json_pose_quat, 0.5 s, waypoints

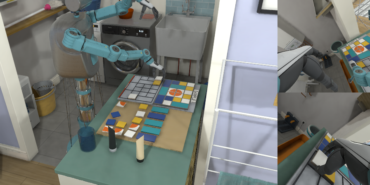R 625 -29 52, 7 -7 -99, 96 -26 9, 48, tips 15 15 124, 21 79 125, 4 79 126. L 538 63 497, 0 0 -100, -100 0 0, 96, tips 15 12 123, 21 -106 124, 4 -106 125. Base. Camera 550 -1942 1084, -4 85 -52, 100 4 -1
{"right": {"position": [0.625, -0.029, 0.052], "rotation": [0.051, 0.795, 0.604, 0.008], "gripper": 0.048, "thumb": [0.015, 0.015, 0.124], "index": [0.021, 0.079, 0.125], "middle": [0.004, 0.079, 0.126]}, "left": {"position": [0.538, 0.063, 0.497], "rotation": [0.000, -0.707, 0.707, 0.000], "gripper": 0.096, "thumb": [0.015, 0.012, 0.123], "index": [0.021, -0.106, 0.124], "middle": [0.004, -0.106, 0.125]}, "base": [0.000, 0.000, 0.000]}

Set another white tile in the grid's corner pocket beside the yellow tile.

{"right": {"position": [0.623, -0.026, 0.045], "rotation": [0.037, 0.793, 0.608, 0.026], "gripper": 0.034, "thumb": [0.014, 0.031, 0.122], "index": [0.022, 0.069, 0.124], "middle": [0.004, 0.072, 0.124]}, "left": {"position": [0.538, 0.062, 0.497]}}
